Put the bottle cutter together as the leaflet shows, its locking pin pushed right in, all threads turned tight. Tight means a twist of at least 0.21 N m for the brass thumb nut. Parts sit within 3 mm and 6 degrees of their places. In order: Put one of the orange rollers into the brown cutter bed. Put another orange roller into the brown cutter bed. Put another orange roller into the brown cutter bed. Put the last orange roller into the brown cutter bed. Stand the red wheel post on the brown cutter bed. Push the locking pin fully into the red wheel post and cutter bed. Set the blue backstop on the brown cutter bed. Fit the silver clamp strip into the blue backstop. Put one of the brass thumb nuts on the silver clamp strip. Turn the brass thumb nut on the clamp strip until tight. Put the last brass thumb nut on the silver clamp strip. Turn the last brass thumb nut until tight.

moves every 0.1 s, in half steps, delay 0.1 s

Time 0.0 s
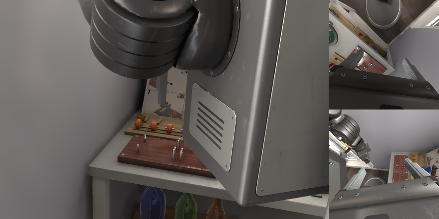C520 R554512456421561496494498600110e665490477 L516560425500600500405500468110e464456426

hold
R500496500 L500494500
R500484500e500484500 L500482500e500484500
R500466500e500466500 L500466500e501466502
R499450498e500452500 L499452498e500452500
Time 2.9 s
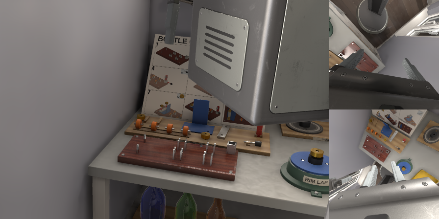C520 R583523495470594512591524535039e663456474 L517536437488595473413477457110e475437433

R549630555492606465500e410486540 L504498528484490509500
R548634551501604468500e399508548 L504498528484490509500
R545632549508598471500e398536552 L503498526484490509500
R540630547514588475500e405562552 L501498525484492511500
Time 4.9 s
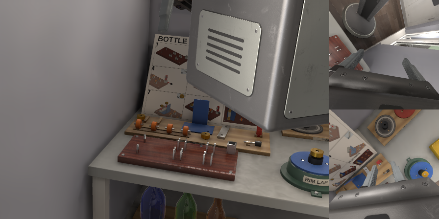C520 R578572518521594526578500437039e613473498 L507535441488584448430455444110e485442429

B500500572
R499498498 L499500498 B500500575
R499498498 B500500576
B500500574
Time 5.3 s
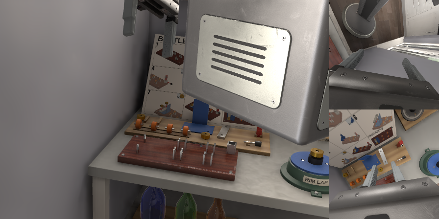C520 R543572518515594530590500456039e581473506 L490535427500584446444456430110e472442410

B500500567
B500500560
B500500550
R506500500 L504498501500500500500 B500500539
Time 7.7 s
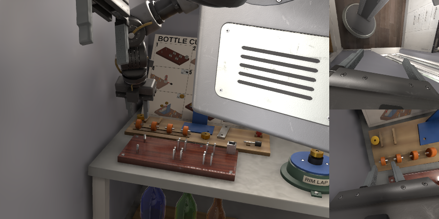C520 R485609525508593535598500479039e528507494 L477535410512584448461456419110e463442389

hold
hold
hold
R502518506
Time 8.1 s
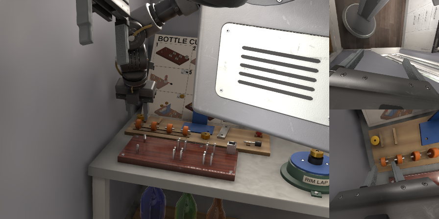C520 R486609526507593535598500479039e528508494 L477535410512584448461456419110e463442389

R501536512500502500500
R504546515
R502538514e497542482
R503522510e500530492
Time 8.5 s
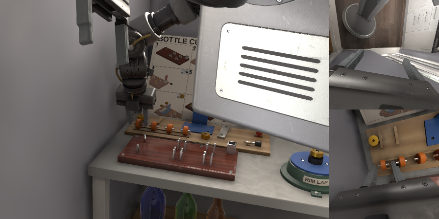C520 R486617528508593535598500478039e527515491 L477535410512584448461456419110e463442389

hold
R500500500
hold
hold
hold
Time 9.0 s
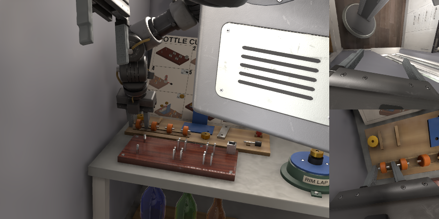C520 R486618529508593535598500478039e527517490 L477535410512584448461456419110e463442389

R500500500500500500478
hold
hold
hold
hold
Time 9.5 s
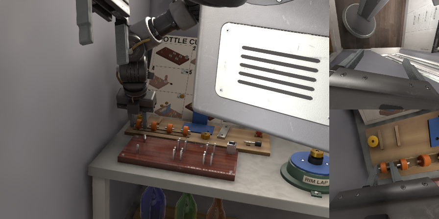C520 R486618529508593535598500478029e527517490 L477535410512584448461456419110e463442389

hold
R501496498
R506476492
R511454480
R529442450500502500500
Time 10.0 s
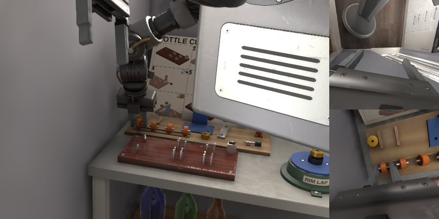C520 R487615528508593535598500478029e530512494 L477535410512584448461456419110e463442389

R548444420
R558450398
R562460391e523466523
R564474388499502498500e497464505
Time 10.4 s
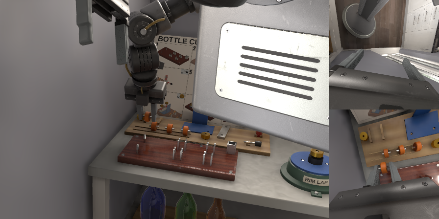C520 R496605511507593535598501478029e538504502 L477535410512584448461456419110e463443389

R566484388e476464490
R564496388e462476477
R563506393e454486470
R551520415e457508467
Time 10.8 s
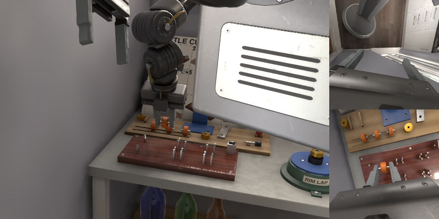C520 R509602489508593536597501477029e532498499 L477535410512584448461456419110e463442389

R536530438499502498500e472530475
R520532467e485530484
R507526488e496524493
R502516499e499510498
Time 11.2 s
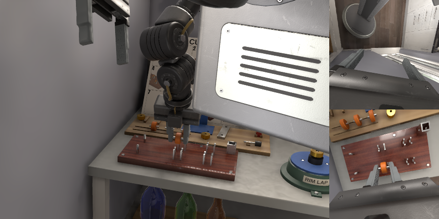C520 R515607479509593535597500477029e528503495 L477535410512584448461456419110e463442389

Re499506498
hold
hold
hold
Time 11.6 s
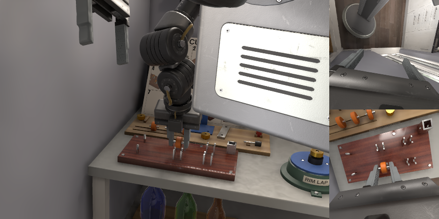C520 R515608478509593535597500476029e528504495 L477535410512584448461456419110e463442389

hold
R499502498
R498504499
R498508499
R499510498
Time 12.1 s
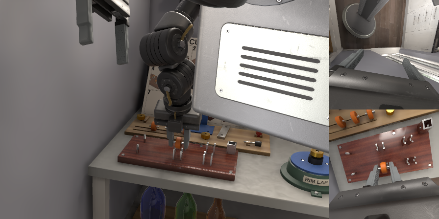C520 R515609478509593535597500476029e528505494 L477535410512584448461456419110e463442389

R501512498
R502512499
R500512500
R500512500
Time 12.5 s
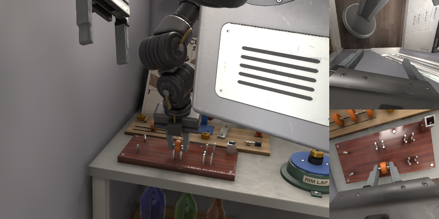C520 R515611478509593535597500476029e528507494 L477535410512584448461456419110e463442389

R500512500
R500512500
R500512500
R500510500
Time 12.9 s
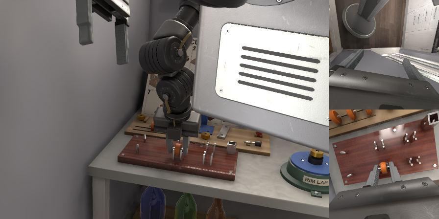C520 R515614478509593535597500477029e528509494 L477535410512584448461456419110e463442389

hold
hold
R499500498500500500510
hold
hold
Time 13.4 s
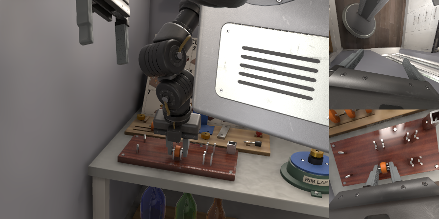C520 R515615478509593535597500477029e528509493 L477535410512584448461456419110e463442389

hold
hold
R500484494
R497464488
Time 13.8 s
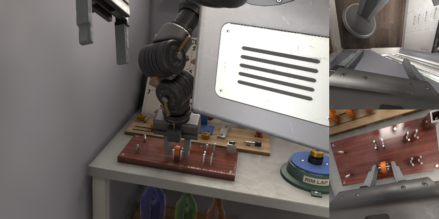C520 R515615478509593535597500477039e528509493 L477535410512584448461456419110e463442389

R486448508
R475446545
R465456581498500501500
R460470601e539458535
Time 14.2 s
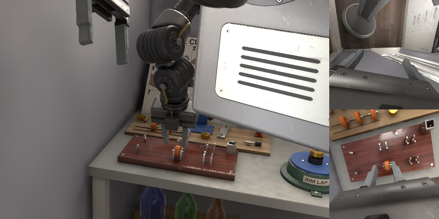C520 R511605483509593535597500477039e531500498 L477535409512585448461456419110e463442389

R459482612e532468526
R460492613500498500500
R459504610e528508517
R463514602e522526510
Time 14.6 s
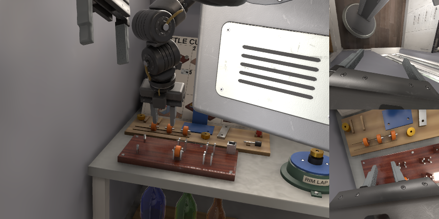C520 R504602502509594534597500477039e535496501 L477535410512584448461456419110e463442389

R472524585
R481528566501498502500
R490528538e508530500
R497522518e511530501
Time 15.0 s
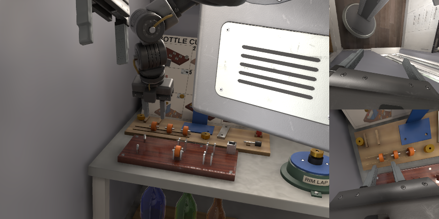C520 R498607521508594534598500478039e538502502 L477535410512584448461456419110e463442389

R502514506
hold
R499502498
hold
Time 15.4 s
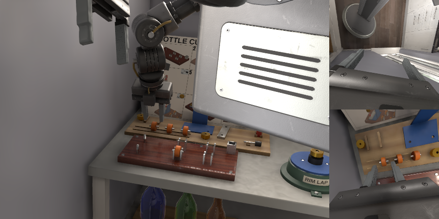C520 R498609523508594534598500478039e539505502 L477535410512584448461456419110e463442389

hold
hold
R502518508500506500500
R504538513500508500500
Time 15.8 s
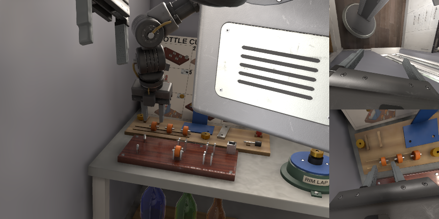C520 R497609523507594534598500478039e538506502 L477535410512584448461456419110e463442389

R504546515500506500500
R502538514500502500500
R500522508
hold
